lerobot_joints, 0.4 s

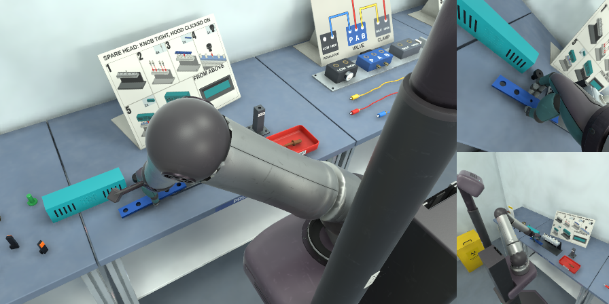R joints -75 51 -41 114 18 0 32, 460 255 877, 0 -6 -100, 100 1 0, 25, tips 15 27 124, 24 67 125, 7 67 125, -10 40 60, -21 39 54. Torso joints 727. Base. Camera -160 380 1657, 61 -35 -71, -49 -87 1
{"j1.pos": -74.7, "j2.pos": 51.0, "j3.pos": -40.7, "j4.pos": 113.6, "j5.pos": 18.4, "j6.pos": 0.4, "j7.pos": 32.2, "grip.pos": 26, "thumb_x.pos": 14.7, "thumb_y.pos": 27.0, "thumb_z.pos": 124.0, "index_x.pos": 23.6, "index_y.pos": 67.4, "index_z.pos": 125.0, "middle_x.pos": 6.6, "middle_y.pos": 67.5, "middle_z.pos": 124.8, "ring_x.pos": -9.6, "ring_y.pos": 40.0, "ring_z.pos": 60.4, "little_x.pos": -20.5, "little_y.pos": 39.1, "little_z.pos": 54.1, "t1.pos": 727.3, "forward.pos": 0.0, "left.pos": 0.0, "turn_left.pos": 0.0}

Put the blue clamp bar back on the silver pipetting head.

{"j1.pos": -82.0, "j2.pos": 44.9, "j3.pos": -47.8, "j4.pos": 116.0, "j5.pos": 17.4, "j6.pos": 6.5, "j7.pos": 31.9, "grip.pos": 11, "thumb_x.pos": 15.8, "thumb_y.pos": 40.8, "thumb_z.pos": 120.5, "index_x.pos": 22.8, "index_y.pos": 60.7, "index_z.pos": 123.5, "middle_x.pos": 6.3, "middle_y.pos": 60.8, "middle_z.pos": 122.5, "ring_x.pos": -9.6, "ring_y.pos": 41.0, "ring_z.pos": 57.4, "little_x.pos": -20.5, "little_y.pos": 40.1, "little_z.pos": 52.1, "t1.pos": 727.4, "forward.pos": 0.0, "left.pos": 0.0, "turn_left.pos": 0.0}
